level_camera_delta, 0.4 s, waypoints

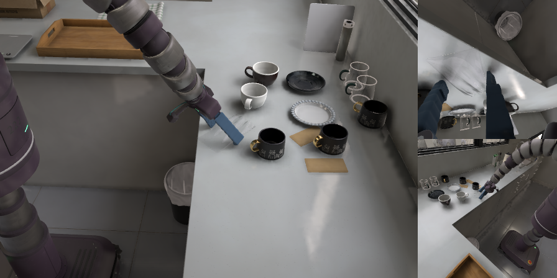R 23 760 989, 32 86 41, -70 -8 71, 105. Camera 1578, 1 64 77, 100 -1 0

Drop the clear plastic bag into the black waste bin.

R500502499498500498426
